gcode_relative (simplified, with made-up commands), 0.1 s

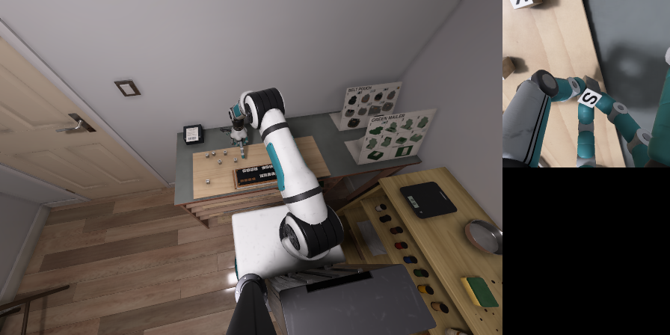R 685 130 886, 0 0 -100, 35 -94 0, 14, tips 0 -15 146, 106 -34 135, 10 14 147, -8 11 145, -105 -34 136. Base. Head -10 60. Camera 10 176 1747, 49 -9 -87, -17 -98 0

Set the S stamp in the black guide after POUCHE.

G91 G1 X-8.8 Y-8.2 Z9.3 A0.1 B-0.1 C1.6 S0.1
M100 (thumb) 0.0 1.5 -0.4
M100 (index) -1.2 0.4 0.6
M100 (middle) -1.0 -0.8 -1.0
